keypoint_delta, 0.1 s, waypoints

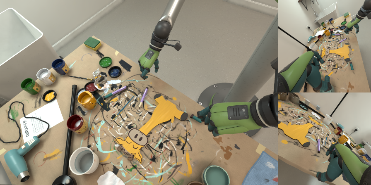R -48 688 498, -6 99 -10, -71 -11 -70, 39, tips 15 5 123, 16 76 108, 6 44 74, -10 40 66, -21 39 60. L 153 489 167, 1 100 5, 98 0 -18, 28, tips 16 -15 109, 17 -73 107, 6 -44 75, -10 -40 66, -21 -39 60. Camera 1492, -13 86 50, 99 15 0

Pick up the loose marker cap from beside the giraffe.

R497499495499498490506501509t500509487i500493499m500500500r500499501l500500500 L497509507493500498510499508t501492497i501502499m500500500r500500501l501501500
